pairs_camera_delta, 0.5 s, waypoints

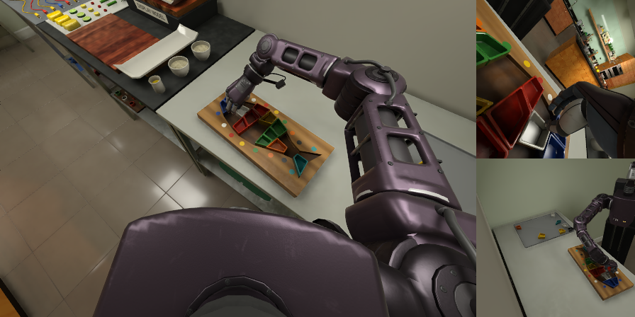R -8 -175 563, -21 26 94, -71 62 -33, 16, tips 12 24 104, 20 53 106, 5 53 106, -9 34 55, -18 34 49. Base. Camera 504, 0 -41 -91

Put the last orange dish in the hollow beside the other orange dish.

position x=+0 y=-5 z=-12 rotation rx=-0.1 ry=+0.0 rz=+0.1 grip=-2 thumb thumb_x=+0 thumb_y=+1 thumb_z=+0 index index_x=+0 index_y=+0 index_z=+0 middle middle_x=+0 middle_y=+0 middle_z=+0 ring ring_x=+0 ring_y=+0 ring_z=+0 little little_x=+0 little_y=-1 little_z=+1
